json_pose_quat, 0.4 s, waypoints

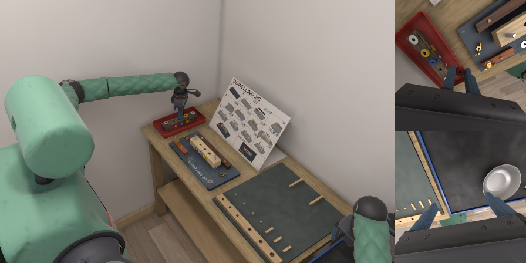R 811 -331 200, 0 0 -100, 0 -100 0, 110. L 750 655 134, 1 1 -100, -70 -72 -1, 21. Camera 72 -575 1210, 41 65 -65, 85 -53 1
{"right": {"position": [0.811, -0.331, 0.200], "rotation": [0.001, 1.000, 0.000, -0.001], "gripper": 0.110}, "left": {"position": [0.750, 0.655, 0.134], "rotation": [0.004, -0.926, 0.377, -0.001], "gripper": 0.021}}

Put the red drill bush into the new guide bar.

{"left": {"position": [0.751, 0.509, 0.144], "rotation": [-0.001, -0.926, 0.377, 0.000], "gripper": 0.011}}
